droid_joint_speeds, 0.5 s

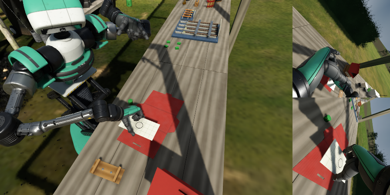R joints 92 56 -79 103 100 -50 -64, 577 -123 900, 49 3 -87, -9 100 -1, 59, tips 15 -3 124, 15 98 126, 6 44 67, -10 41 59, -22 41 54. L joints 89 44 -35 140 49 -98 153, 459 68 1216, 60 -78 -17, -73 -63 29, 72, tips 15 12 123, 16 -105 124, 6 -44 74, -10 -41 66, -22 -39 60. Torso joints 178. Base. Camera 840 -454 1537, -36 57 -74, 86 51 -3

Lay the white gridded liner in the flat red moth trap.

[0.12, -0.45, -0.15, -0.13, -0.37, 0.11, 0.54, 0.54, 0.000, 0.000, 0.000, 0.000, 0.000, 0.000, 0.000, 0.000, 0.000, 0.000, 0.000, 0.000, 0.000, 0.000, 0.000, 0.00, 0.00, 0.00, 0.00, 0.00, 0.00, 0.00, 0.25, 0.000, 0.000, 0.000, 0.000, 0.000, 0.000, 0.000, 0.000, 0.000, 0.000, 0.000, 0.000, 0.000, 0.000, 0.000, 0.000, 0.000, 0.000, 0.000]
